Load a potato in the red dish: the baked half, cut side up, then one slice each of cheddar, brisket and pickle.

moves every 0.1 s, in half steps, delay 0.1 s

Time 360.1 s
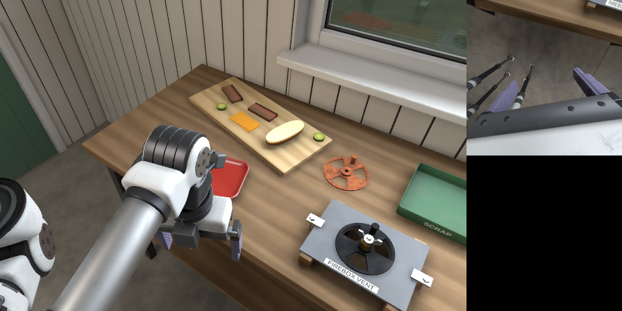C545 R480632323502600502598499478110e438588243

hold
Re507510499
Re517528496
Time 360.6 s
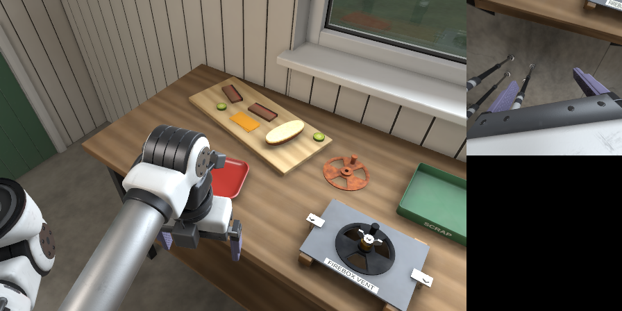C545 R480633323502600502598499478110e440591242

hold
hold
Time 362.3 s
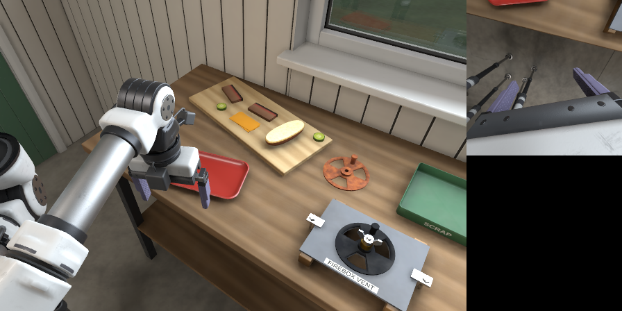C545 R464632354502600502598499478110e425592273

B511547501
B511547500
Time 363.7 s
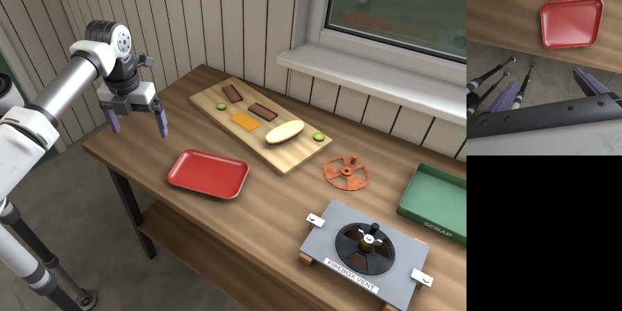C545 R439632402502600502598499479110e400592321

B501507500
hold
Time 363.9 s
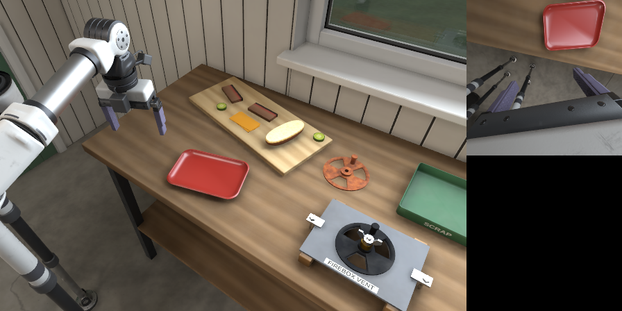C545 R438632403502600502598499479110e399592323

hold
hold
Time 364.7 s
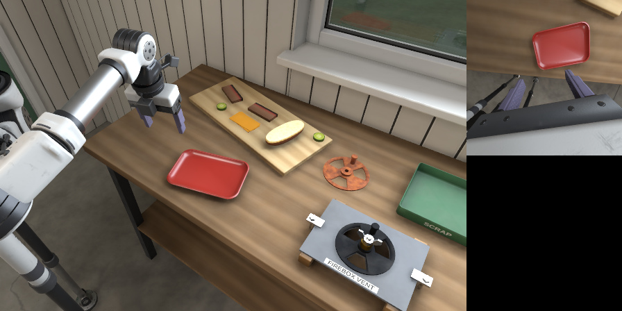C545 R458639413508598519593499462073e409599325

R611534553528526487500
R612534551528526484500
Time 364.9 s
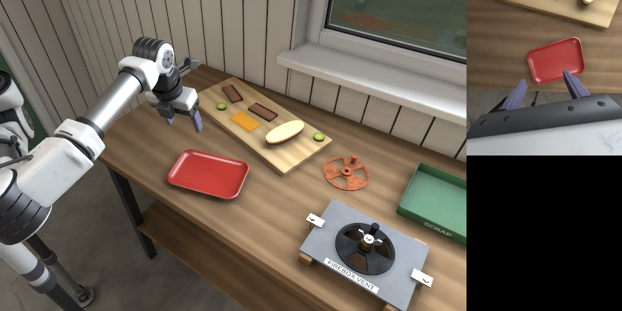C545 R469643418514595527589500454073e414603327

R612534551527526482500
R614534550527526482500
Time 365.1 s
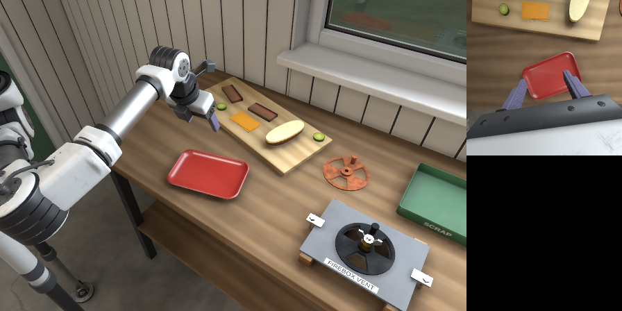C545 R481646423522591534584500446073e418608329

R614532550526528481500
R614532550524528479500
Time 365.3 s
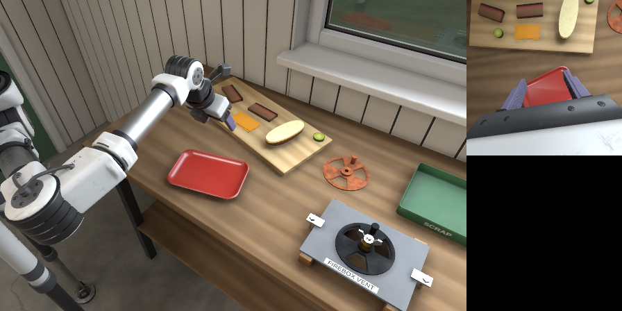C545 R492650428530587539579500439073e422612332

R613530548524526479500
R614530547523526478500
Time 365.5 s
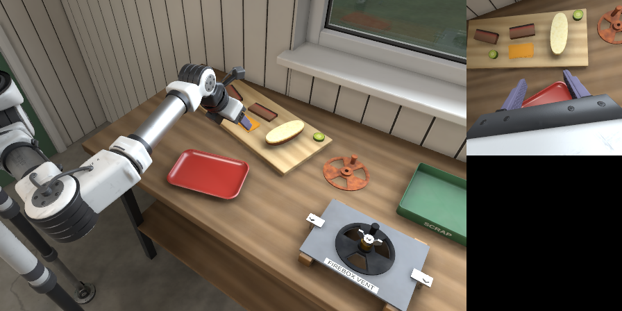C545 R503653433540581543573500432073e427616336

R614532547522526476500
R611534547522526476500
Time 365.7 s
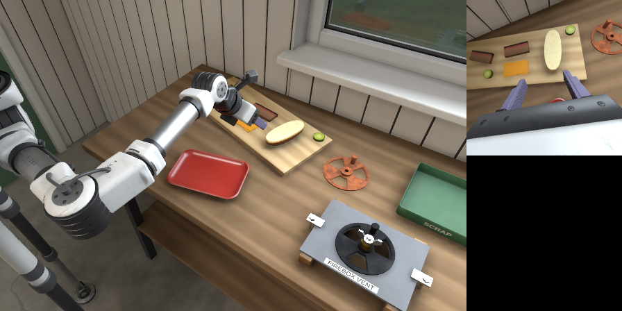C545 R514656438550575544567500426073e431620340

R604540545519524479500
R593546541514520483500
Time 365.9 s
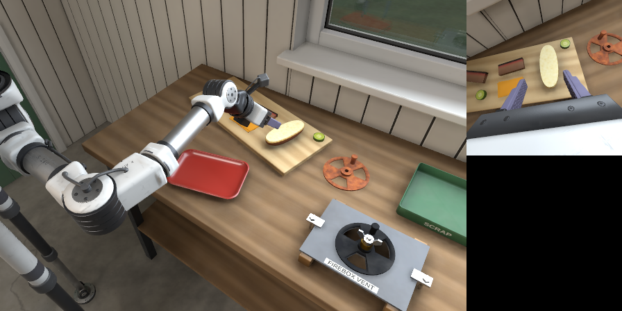C545 R525660443558568545561500421073e435625345

R570544535508512488500
R545540525
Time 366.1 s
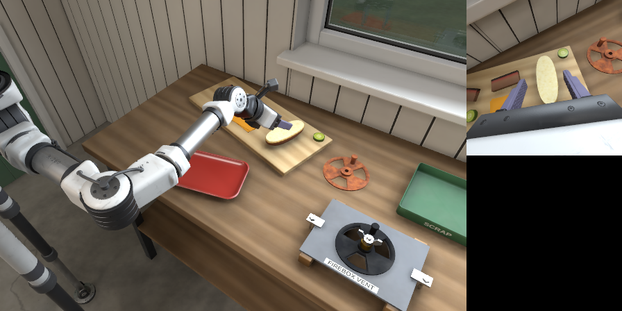C545 R533665447563564544557500418073e438630351

R523524512
R508510503
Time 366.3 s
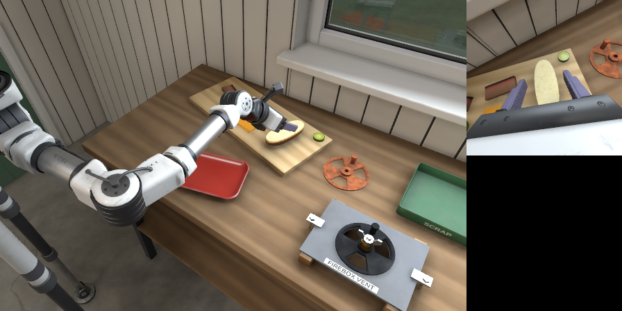C545 R535668448564563544557500418073e440632353

hold
hold
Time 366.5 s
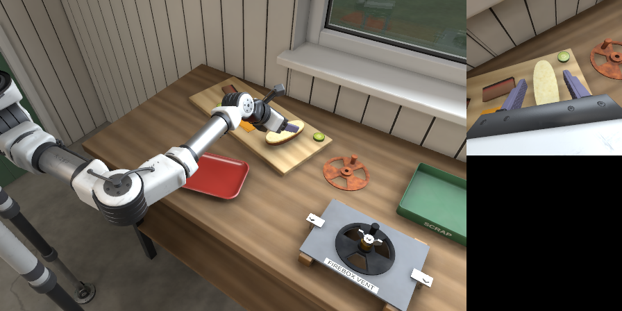C545 R535668448564563544557500418073e440632353

hold
R505516509500502500500
R509532513500504500497
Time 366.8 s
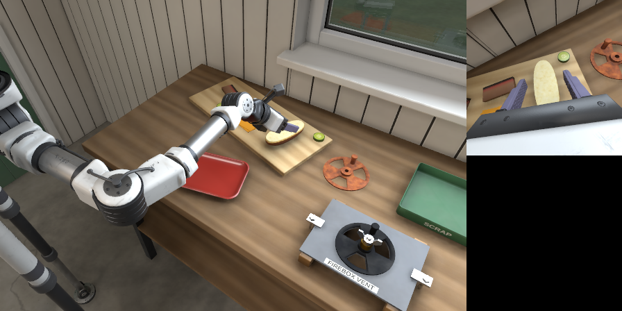C545 R535668448564563544556500417073e440632353

R507544515
R505544506
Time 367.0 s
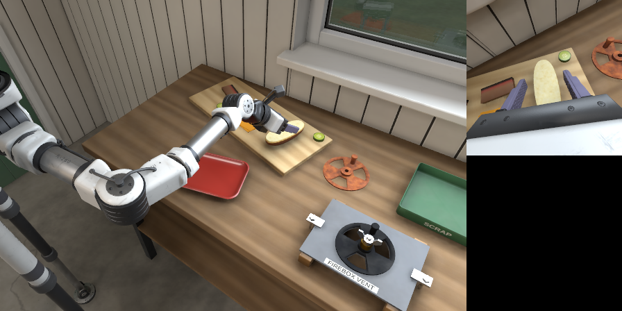C545 R536672450565563543555500417073e441635355

R503538503
R501530502500500500497
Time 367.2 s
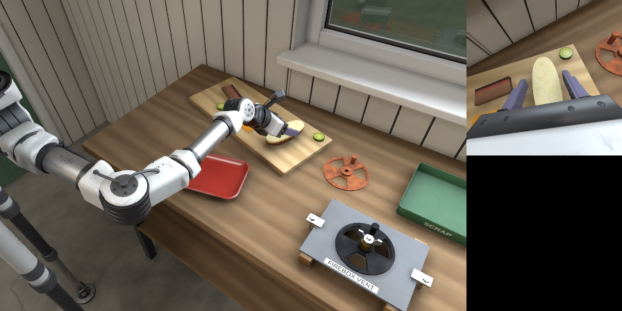C545 R537677450565563543555500417070e441637356

R500516500
R499506498500500500497
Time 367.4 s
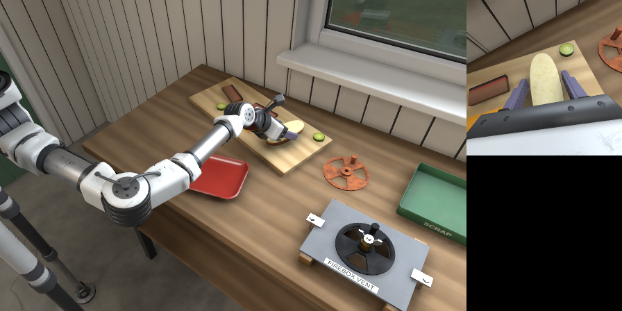C545 R537679451565563543555500417067e441639356

hold
R500500500500500500497
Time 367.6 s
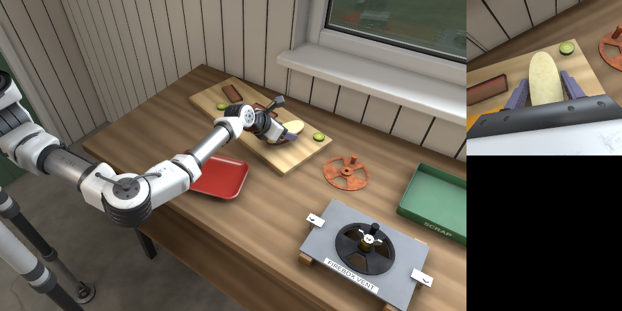C545 R537680450565563543555500417064e440639356

hold
R500500500500500500497
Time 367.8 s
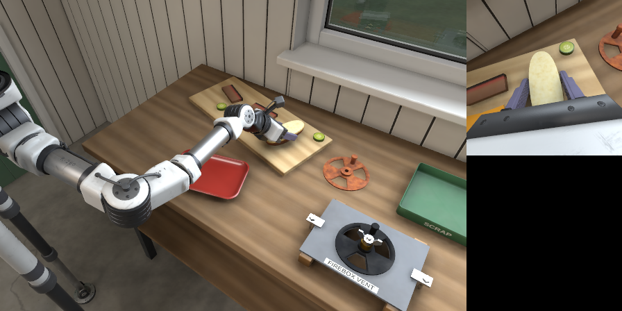C545 R537680450565563543555500417061e441639356

hold
R500500500500500500497
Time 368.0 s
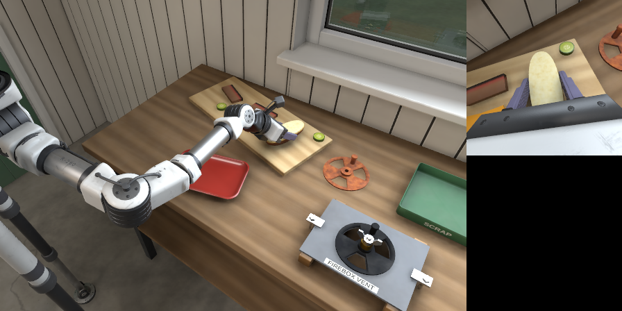C545 R537680450565563543555500417058e440639356

hold
R500496500
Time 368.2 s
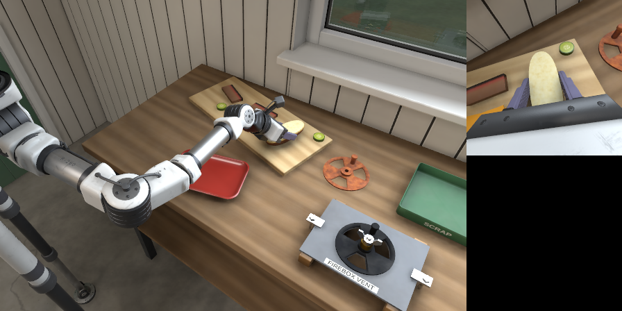C545 R537680450565563543555500417056e440639356

R497480500
R495460497
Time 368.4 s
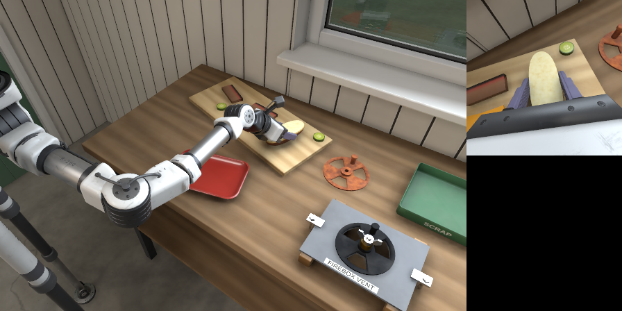C545 R537679450565563543555500417056e441638356

R486448493
R481450490
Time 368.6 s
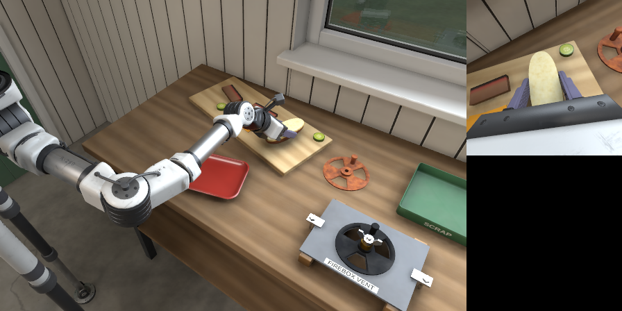C545 R536675450565563543555500417056e440636355

R485468492
hold
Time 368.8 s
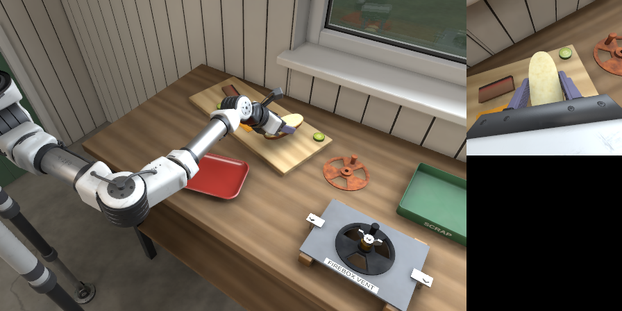C545 R534670449565563543555500417056e439634353

hold
R500500500
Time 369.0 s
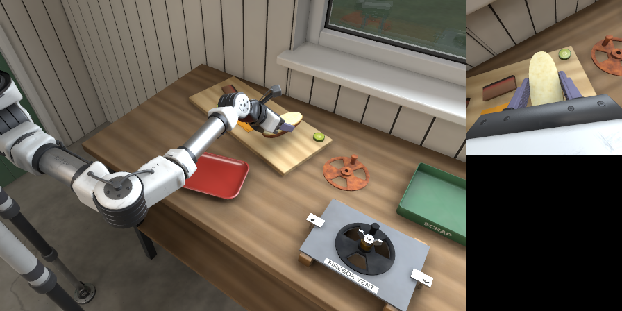C545 R534669449565563543555500417056e439634353

hold
R489498493500506500500
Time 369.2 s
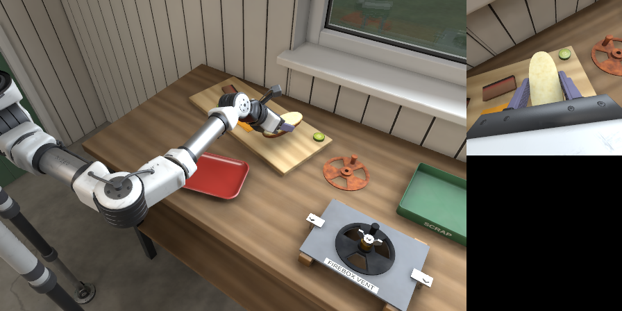C545 R534670449565563543555500417056e439634353

R473500484500518500500
R455498472500528500500
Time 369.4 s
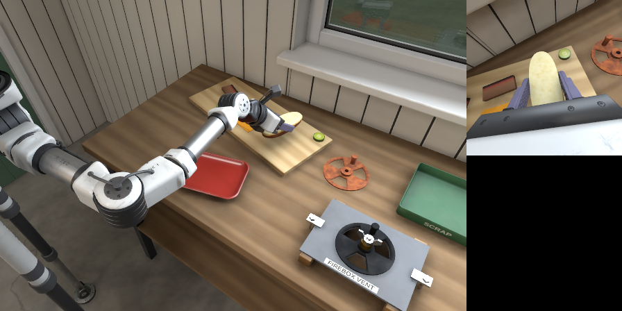C545 R533670448566563541553500415056e439634352

R446498465500536500500
R441498461500538500500e482508476
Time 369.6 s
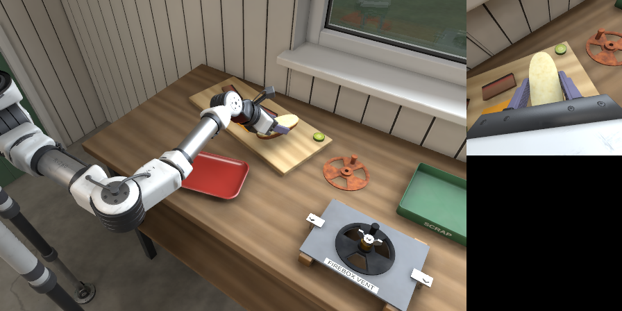C545 R528669445570563534543500410056e437636349

R438498458500540500500
R436498460500540500500
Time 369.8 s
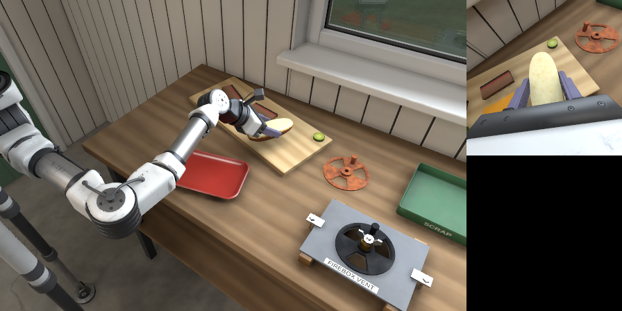C545 R522669441574563524531500405056e435637347

R436500460500540500500
R435500461500540500500
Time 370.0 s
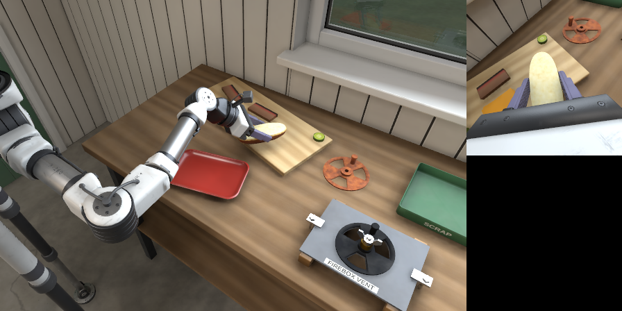C545 R515669437577563514517500402056e434638346

R434500459500540500500
R434500459500540500500
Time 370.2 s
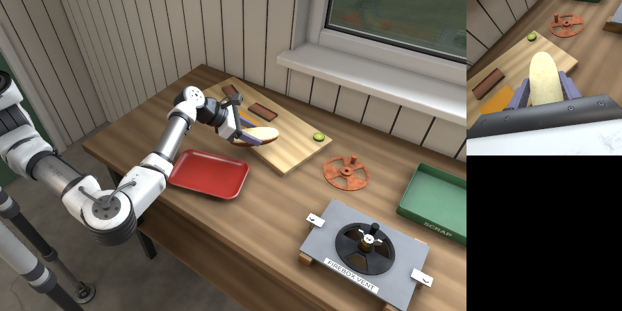C545 R509669433578563503504500400056e433640346

R434500459498540501500e508480503
R433500462498540501500e516450507
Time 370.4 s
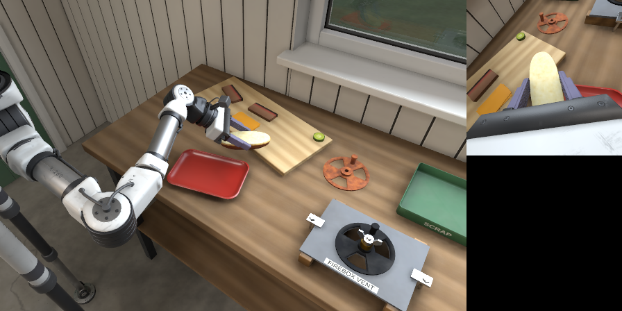C545 R502669429578562493490501400056e434639346

R432498461498540501500e518432506
R431498462500540503500e518436511
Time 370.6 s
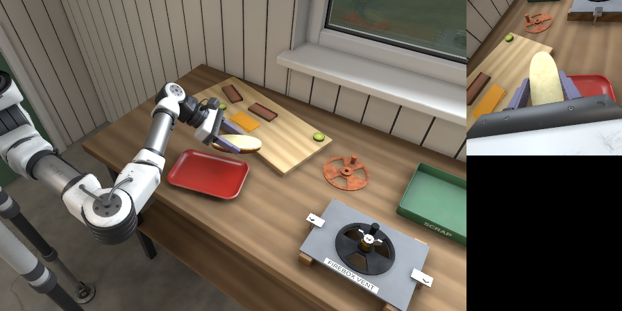C545 R495669425576562482477501403056e435633347

R431500462500540503500e517434514
R432504463498540501500e518440518
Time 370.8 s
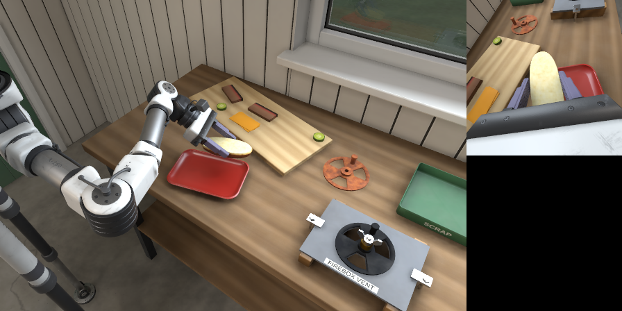C545 R489668421573563472463501407056e437627348

R435508464498538501500
R447520472498530501500
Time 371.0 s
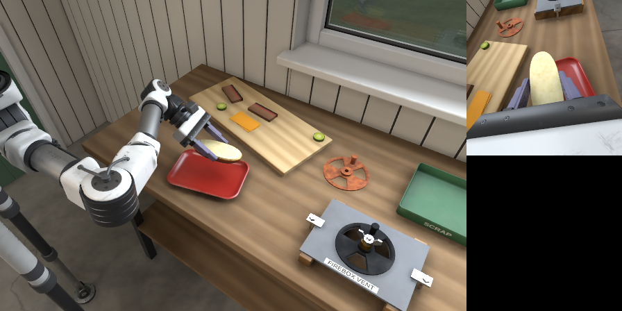C545 R482669417568562462451501413056e438623350

R470536483500518503500e511454519
R486536493e511438522
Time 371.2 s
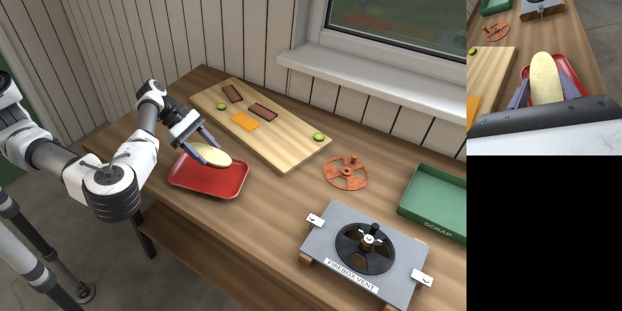C545 R477671414564563456443501418056e439621351

R497518497
hold
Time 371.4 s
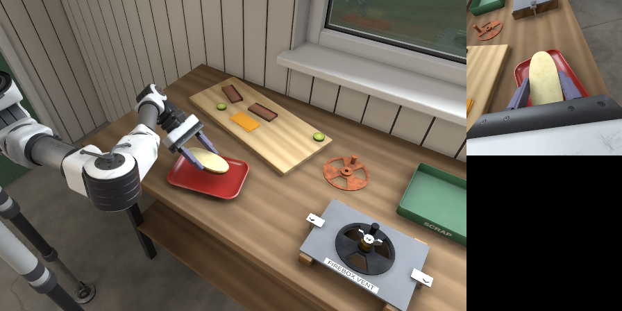C545 R476675414563563455442500419056e440616353

R500500500500500500500
hold
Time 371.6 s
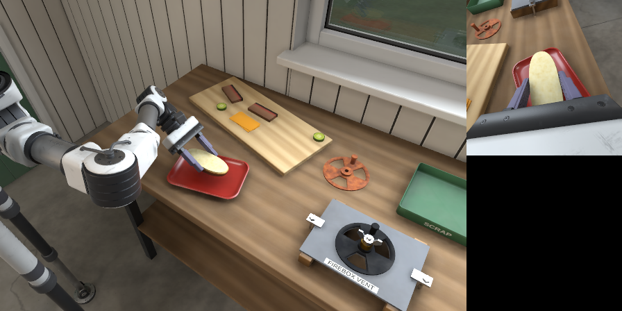C545 R476675414563563455442500419056e440616353

R500502500
R502516499e503488510
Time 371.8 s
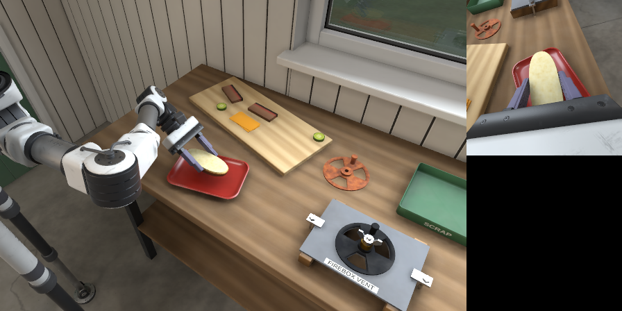C545 R476675414563563455442500419056e440617353

R503530497e506478516
R503534497e506480513
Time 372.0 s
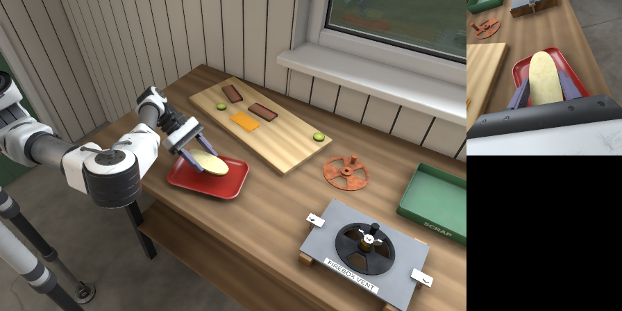C545 R476677414563563455442500419056e441614354

R502528499500500500516e506486513
R500516500e504494507
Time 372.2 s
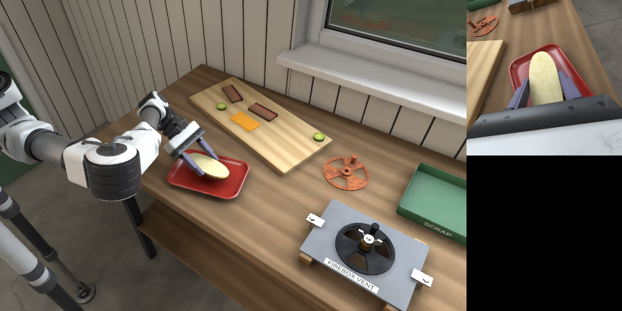C545 R477681413563563455442500419056e441613355

Re501496502
hold
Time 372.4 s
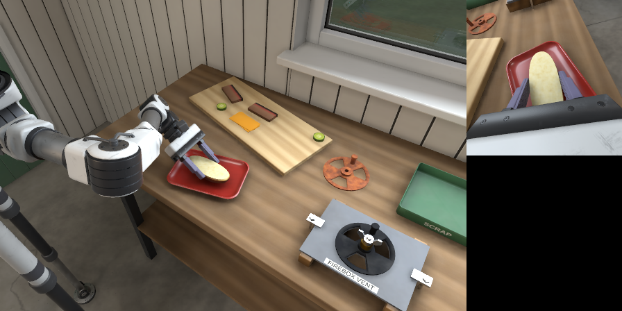C545 R477682413563563455442500419071e441613356

R500500500
hold
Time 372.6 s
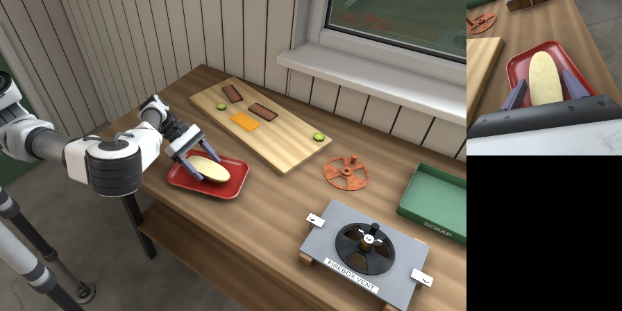C545 R477682413563563455442500419072e441613356

hold
R495474504e499458508
R492448512e498412525
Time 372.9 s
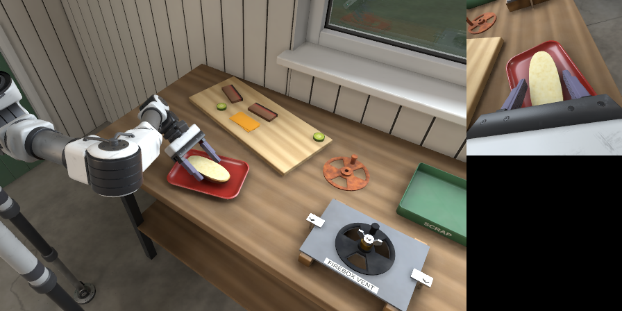C545 R476681413563563455442500419072e441611356

R500436537500502500500e506410547
R514446562500506500491e519450562
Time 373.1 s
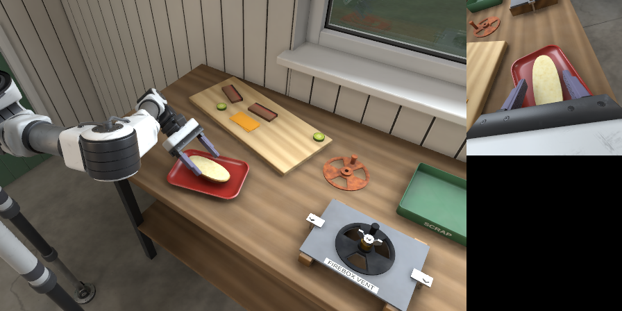C545 R476674416563563454442500419072e442600360

R532468583501508502500
R542486593501508502500e534496595
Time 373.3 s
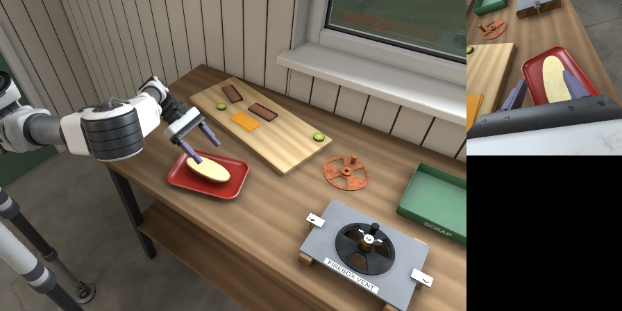C545 R479670424562563453439500421072e445599368

R548498599501508502500e530490609
R549498600500508500500
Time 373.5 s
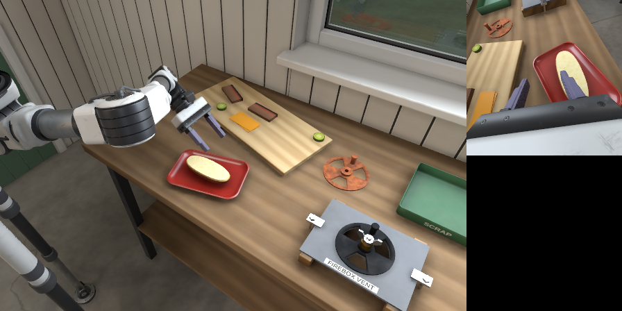C545 R484670434560563451437500423063e448598379

R549498600500508500500
R549498597501508502500e513510602
